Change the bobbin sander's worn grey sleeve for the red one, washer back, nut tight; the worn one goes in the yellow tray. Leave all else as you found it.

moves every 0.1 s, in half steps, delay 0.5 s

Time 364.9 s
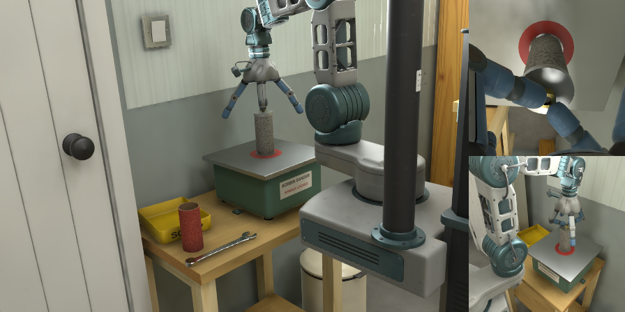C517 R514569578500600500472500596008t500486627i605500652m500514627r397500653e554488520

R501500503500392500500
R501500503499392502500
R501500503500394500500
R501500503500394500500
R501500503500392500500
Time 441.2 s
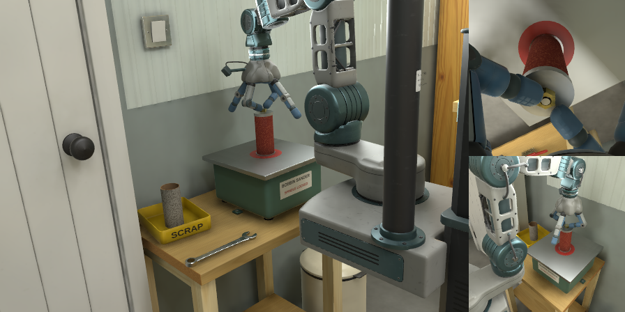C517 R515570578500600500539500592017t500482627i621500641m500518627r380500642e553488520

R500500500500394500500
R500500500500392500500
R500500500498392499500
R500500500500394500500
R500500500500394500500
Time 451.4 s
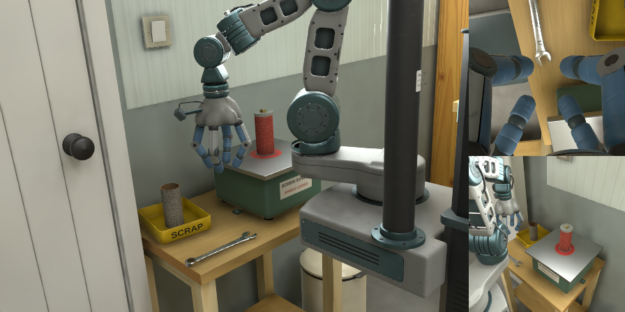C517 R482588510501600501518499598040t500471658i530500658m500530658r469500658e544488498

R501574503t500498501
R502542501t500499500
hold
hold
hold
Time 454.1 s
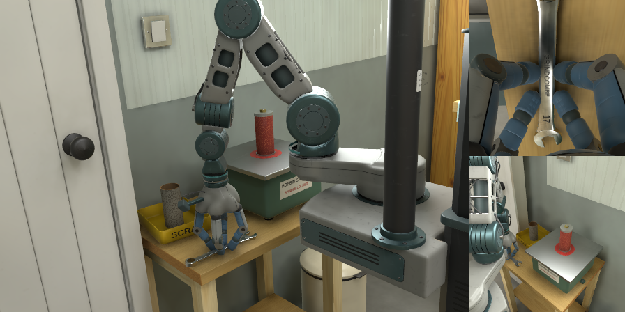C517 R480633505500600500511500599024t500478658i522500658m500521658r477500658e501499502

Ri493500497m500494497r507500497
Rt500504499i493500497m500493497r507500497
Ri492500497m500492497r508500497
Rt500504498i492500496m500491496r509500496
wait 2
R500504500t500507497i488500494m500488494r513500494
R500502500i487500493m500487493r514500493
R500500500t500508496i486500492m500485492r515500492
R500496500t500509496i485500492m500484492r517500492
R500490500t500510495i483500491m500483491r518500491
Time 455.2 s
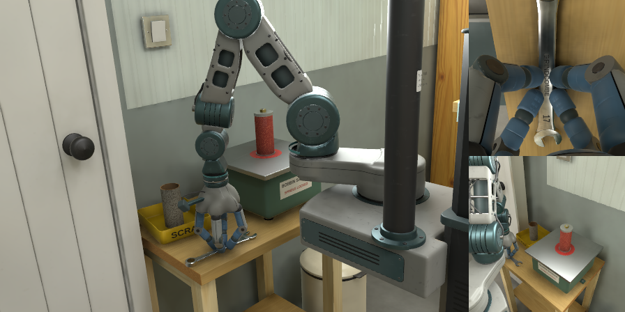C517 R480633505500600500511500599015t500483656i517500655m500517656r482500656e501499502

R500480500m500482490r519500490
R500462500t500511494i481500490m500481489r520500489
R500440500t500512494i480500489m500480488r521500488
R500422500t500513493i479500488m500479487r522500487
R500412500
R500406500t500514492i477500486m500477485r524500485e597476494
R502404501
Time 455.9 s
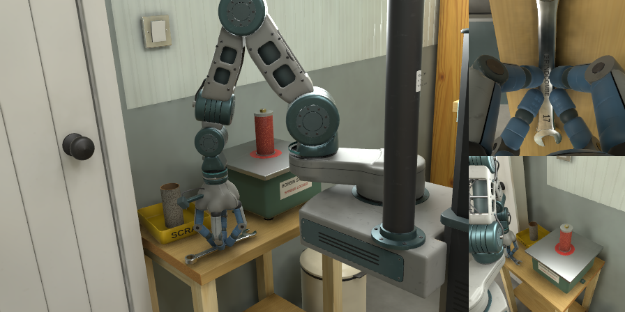C517 R480628505500600500511500599015t500483656i517500656m500517656r482500656e506496501

R503404503498498499500t500516491i475500484m500475484r526500483
R507406510498492499500i474500484m500474483r527500483
R523416531501468498500t500517490i473500483m500473482r528500482
R542424552501444498500i472500482m500472481r529500481
R553430566499432497500
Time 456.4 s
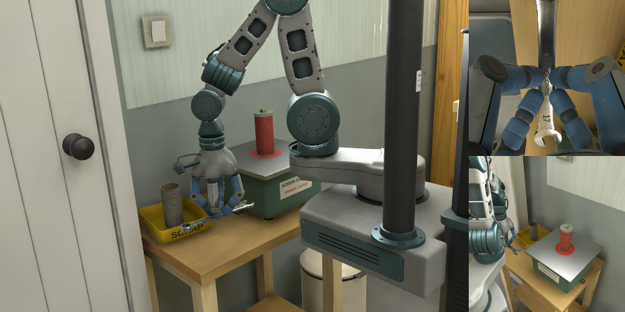C517 R480605505500600500511500599015t500483655i516500656m500517656r482500656e531488499

R556434570499428497500
R554436569500428500500
R555436567500428500500
R557436568501430498500
R556436570501432498500
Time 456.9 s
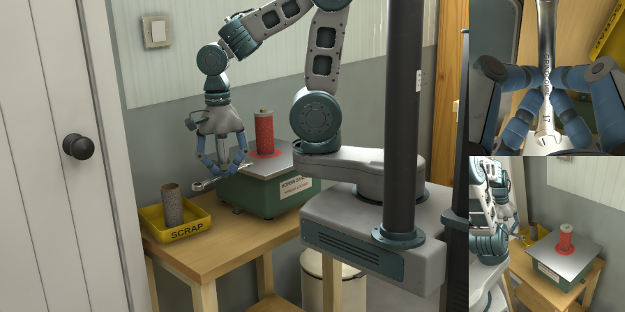C517 R490581517500600500470500595015t500483655i516500656m500517656r482500656e553489502

R557438572501432498500
R559444573501432498500
R562456577501426498500
R564468580501420498500
R567486584501418498500
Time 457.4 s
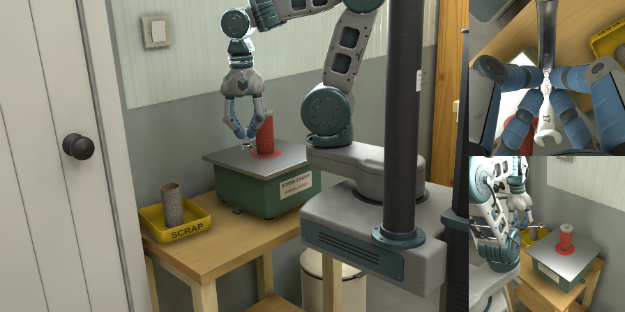C517 R504564535499600500418499557015t500483655i516500656m500517656r482500656e570491506

R569498584501420498500
R569506584503426499500
R569510584502432501500
R569512584502432501500
R567514584503434499500
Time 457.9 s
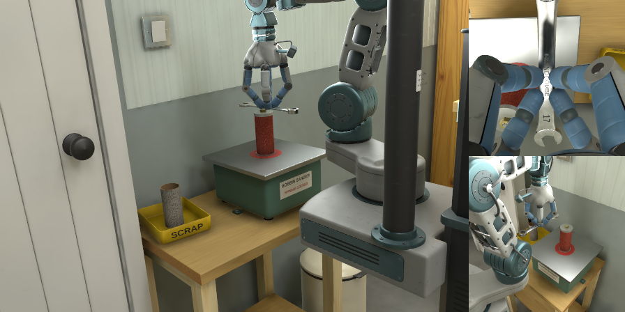C517 R522555556500600499401500490015t500483655i516500656m500517656r482500656e577490510

R554518569503446499500
R539522549503460499500
R521514527503478499500
hold
hold
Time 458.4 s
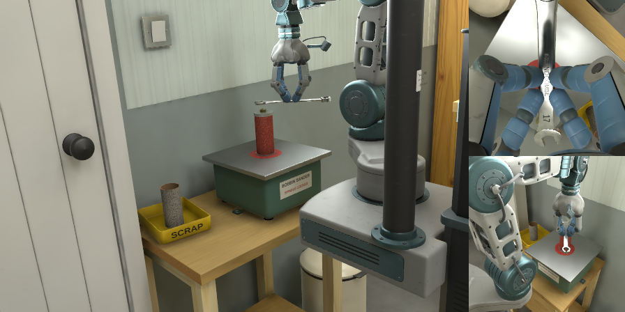C517 R538558576500600499422499437015t500483655i516500656m500517656r482500656e580488518

hold
R494508495500502500500
R487516490500504500500
R483512490500504500500
R479502493
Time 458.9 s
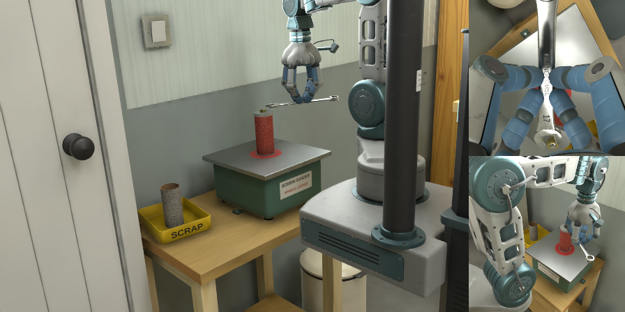C517 R544561583500600500435500424015t500483655i516500656m500517656r482500656e580488521

R477498494
R477500492
R489500495
R496498498
hold
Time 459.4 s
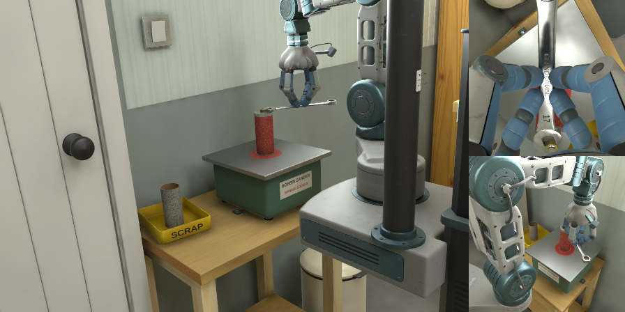C517 R541563581500600500434500425015t500483655i516500655m500517656r482500656e579488521

hold
R501500494500508500500
R500500487500518500500
R500498480500524500500
R497498477500530500500
R494498469500538500500
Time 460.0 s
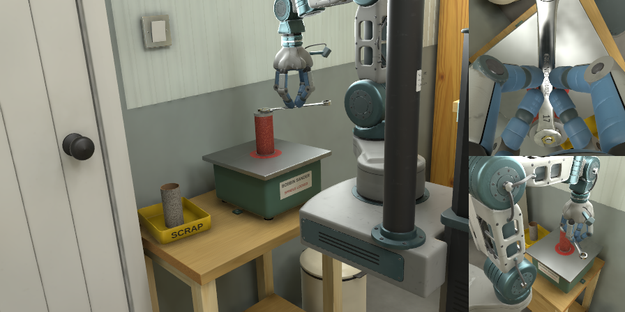C517 R538563580500600500434500425015t500483655i516500655m500517656r482500656e578488521

R493498464499546502500
R487498461499550502500
R484498462497552501500
R479498464497552501500
R476498465500552500500
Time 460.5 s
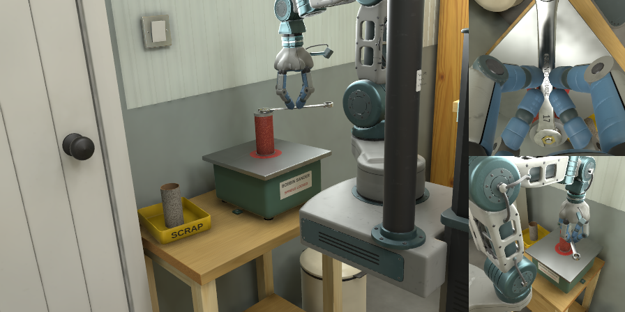C517 R537563575500600501420501440015t500483655i516500656m500517656r482500656e580488517

R473498468500552500500
R469498471499552502500e494504493
R468498474499552502500
R464498477499552502500
R461498480499554502500
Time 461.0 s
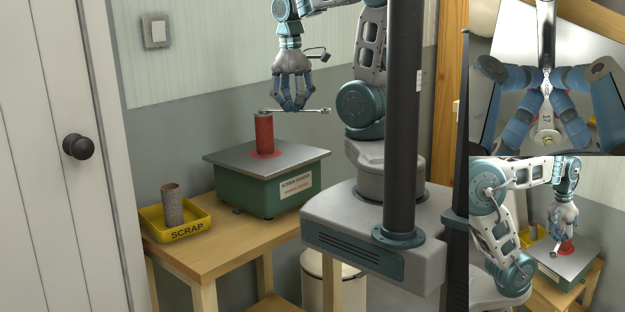C517 R534563565500600500402500482015t500483655i516500655m500517656r482500656e581489511

R459498483499554502500
R458498487499554502500
R454498490501554503500
R453498496501556503500
R452498500501556503500
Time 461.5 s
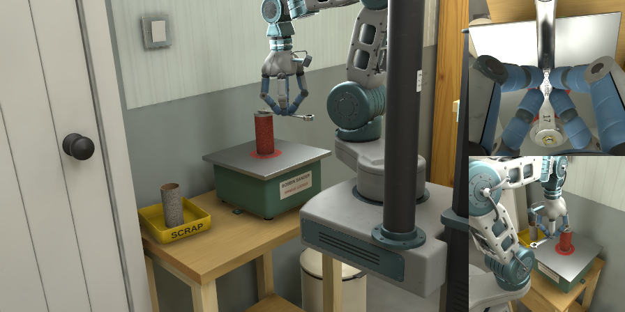C517 R525563558501600500405501533015t500483655i516500655m500517656r482500656e578490509

R452498504501556503500
R452498509501556503500
R452498513501556503500
R452498518503556503500
R461498517503546503500
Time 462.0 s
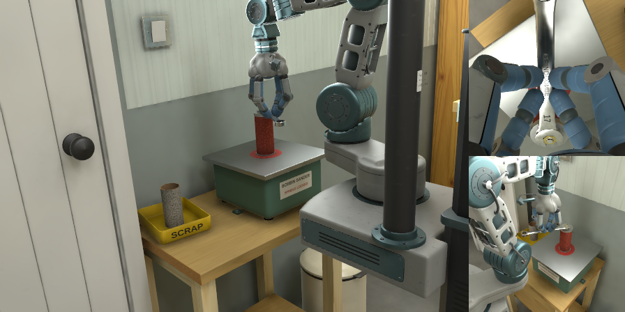C517 R515563555501600500430501572015t500482656i515500655m500517656r482500656e569489509

R468498516502536505500
R472498518502532505500
R472498518503532503500
R474498519503532503500
R476498520503530503500
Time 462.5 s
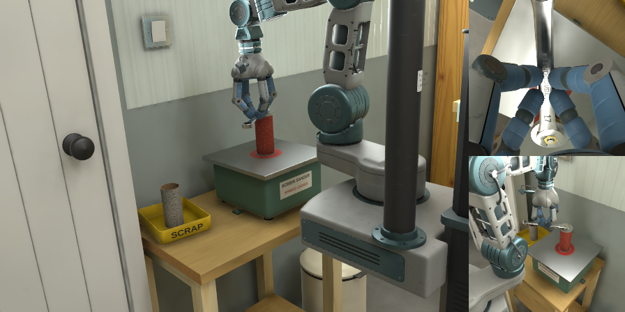C517 R506563556502600499463501593016t500482656i515500655m500517656r482500656e559488512

R481498518503522503500
hold
R488498512505512504500
hold
hold
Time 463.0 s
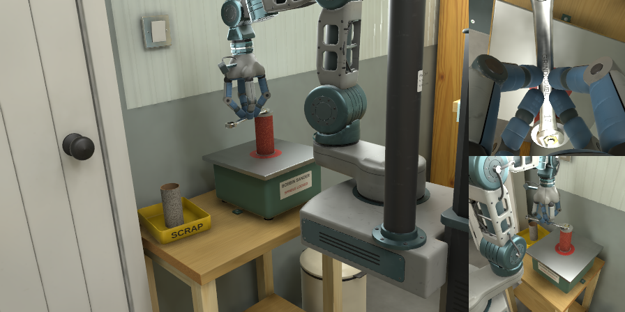C517 R502563559502600498485502599016t500482656i515500655m500517656r483500656e554488513

R484498515503516503500
R481498518503522503500
R480498519503524503500
R479496521505524504500
R479498521505522504500t500520489i474500482m500472481
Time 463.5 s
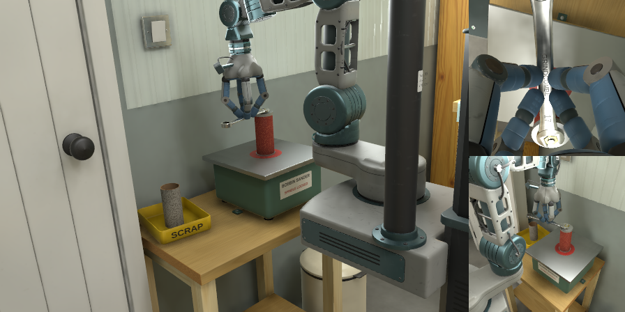C517 R501563559501600499487501599016t500482656i515500655m500517656r483500656e554488513

hold
hold
R489496510506502505500
R498496504506488505500
R504498500505480504500
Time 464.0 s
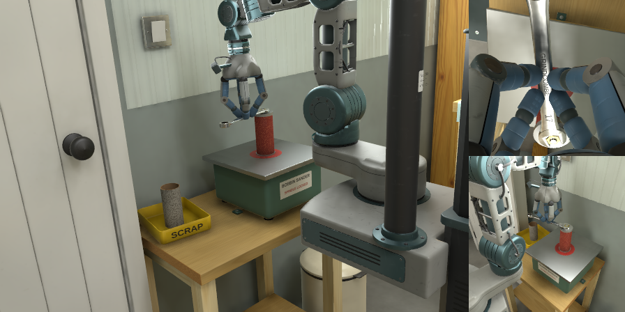C517 R501563559502600498494503600017t500480656i514500655m500517656r483500656e552488514

R508498497503480503500
R503496495501486503500
R497496492
R491496485
R488496477
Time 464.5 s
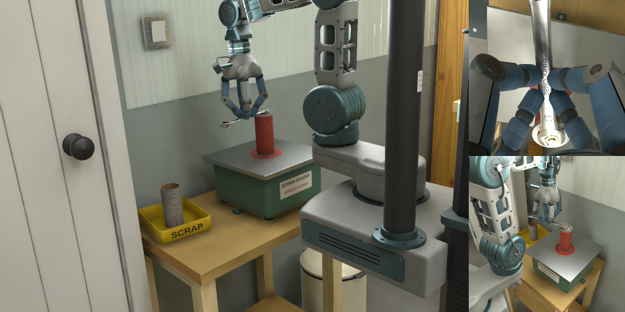C517 R502563559501600499487501599016t500481656i514500655m500516656r482500656e555488513

R485492467502496501500
R479492455502498501500
R473514439500504500500
R468542426500512500500e498502486
R464554420500514500500
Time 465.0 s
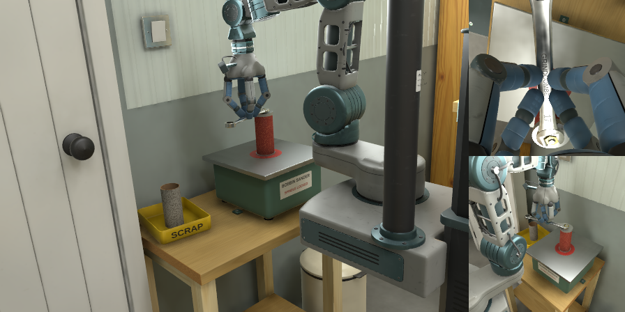C517 R502563556500600499481501598016t500481656i514500655m500516656r482500656e557488511

R465556418500516500500
R465556418499516502500
R465554418499516502500
R467554419499516502500
R465556418500516500500
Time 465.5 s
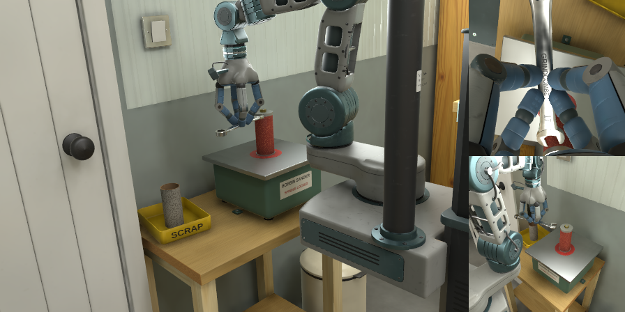C517 R495568541500600500486500599016t500481656i514500655m500516656r482500656e557489506

R466560421498516499500
R469564429497514501500
R480578453499510502500
R490594478
R496602494
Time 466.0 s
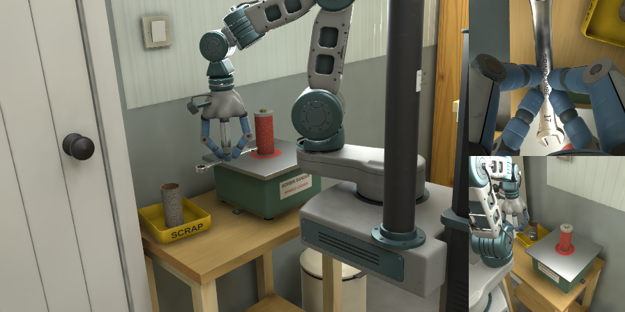C517 R485585516500600501503499600016t500481656i514500655m500516656r482500656e548489501

R500602500
R502598501
R501590503
R501572503
R501554503
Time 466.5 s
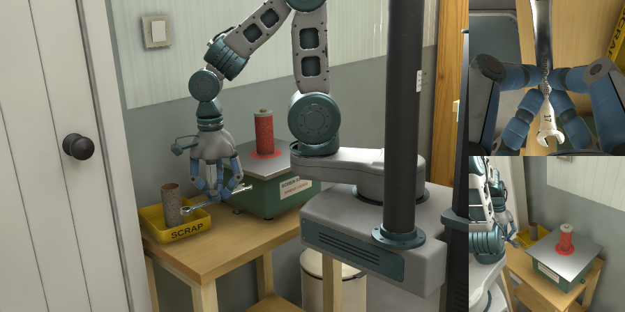C517 R480605505501600500511500599016t500481656i514500655m500516656r482500656e527489499

R501538503
R501524503
R499510502
hold
R500502500
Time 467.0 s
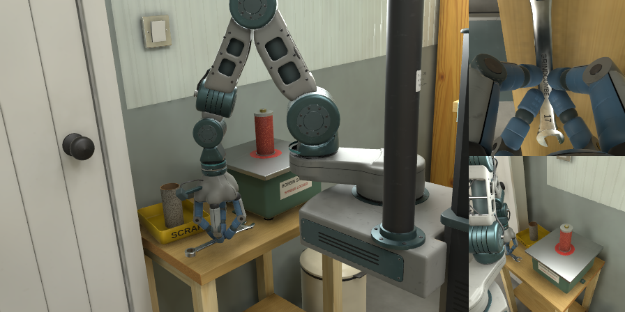C517 R480628505501600500511500599016t500481656i514500655m500516656r482500656e504497502

hold
hold
Rt500514493i482500488m500480488r521500487
Rt500502499i498500498m500496497r505500497
Rt500494501i510500502m500508501r493500501
Rt500493502i512500503m500510502r491500502
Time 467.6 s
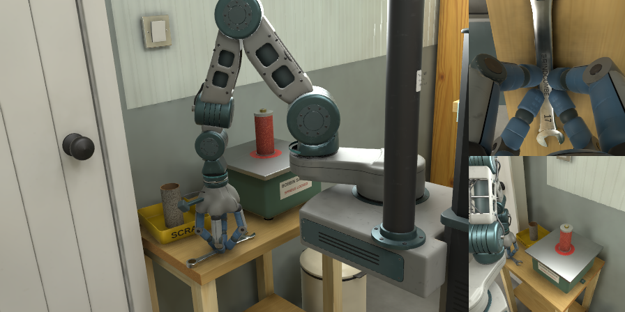C517 R480633505500600500511500599016t500481656i514500655m500516656r482500656e501499502

Rt500492503i513500503m500511503r490500503
R499500502t500494502i507500502m500506502r493500502
R499488502i503500501m500502501r497500501
R500472500r499500500
R503448499t500501500i499500500m500499500r501500500
R500426500t500502499
R500412500t500502499
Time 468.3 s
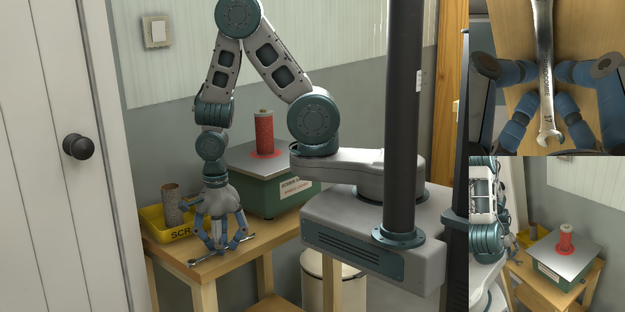C517 R480633505500600500511500599034t500473658i527500658m500527658r474500658e501499502

R500406500
R500404500t500501500
R500406500e587490498
R502420501e568496500
R502438501
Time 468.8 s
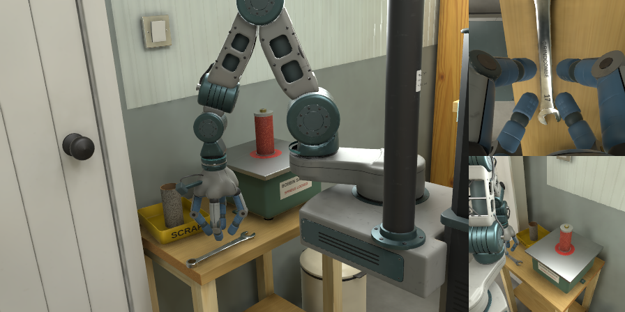C517 R480615505499600500511500599034t500473657i526500658m500526658r474500658e518491500

R498466499
hold
R500500500
hold
R503496499t500494500i505500500m500505500r495500500
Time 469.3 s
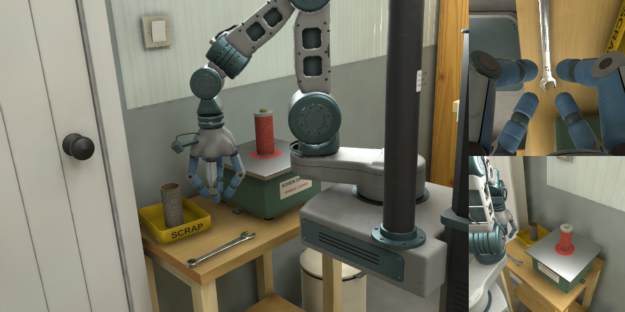C517 R480594505499600500511500599033t500474657i526500658m500526658r474500658e539488499

R508482493t500482500i517500500m500517500r483500500
R515466483t500483500i517500499m500517499r483500499
R521456474
R521452472
R521452474i502500500m500502500r498500500
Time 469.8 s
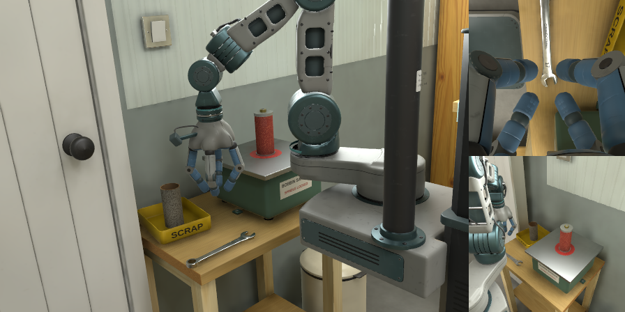C517 R480593505500600500511500599039t500470657i529500658m500529658r471500658e540488498

R521450474
R521450472
R523452473
R521454474
R516460479
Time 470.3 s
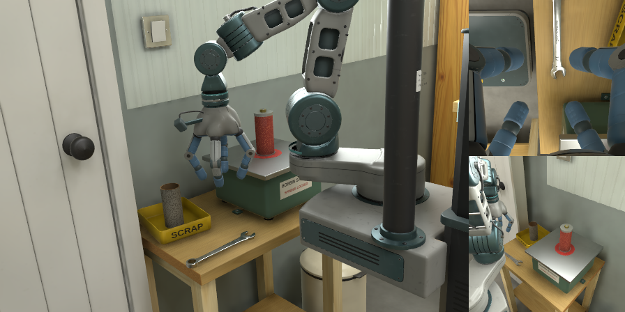C517 R486581498499600500511500599069t500456657i544500657m500544657r456500657e553490496

R510476487
hold
hold
hold
hold
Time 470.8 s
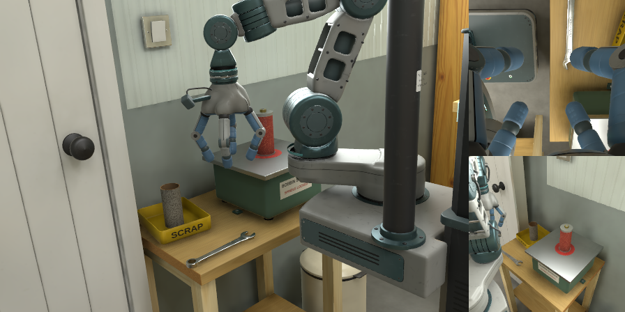C517 R491569492499600500511500599069t500456657i544500657m500544657r456500657e563494496

hold
hold
hold
hold
hold
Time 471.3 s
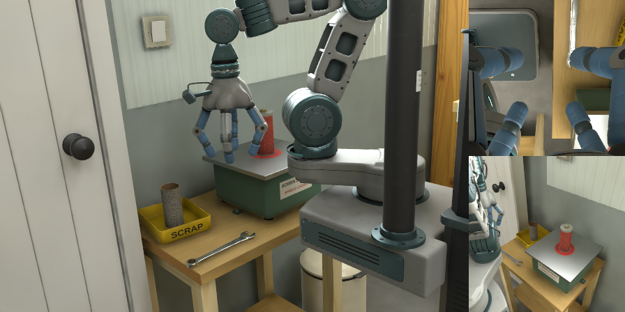C517 R491569492500600500511500599069t500456657i544500657m500544657r456500657e563494496

hold
hold
hold
hold
hold
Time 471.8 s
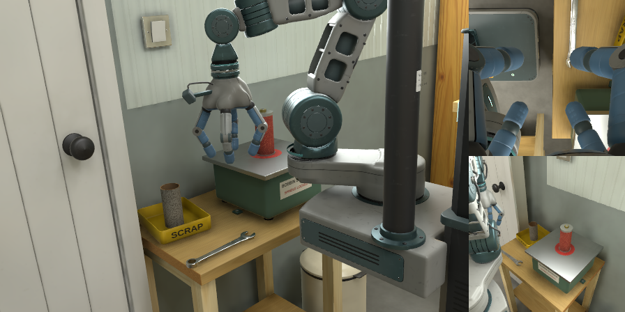C517 R491569492500600500511500599069t500456657i544500657m500544657r456500657e563494496

done
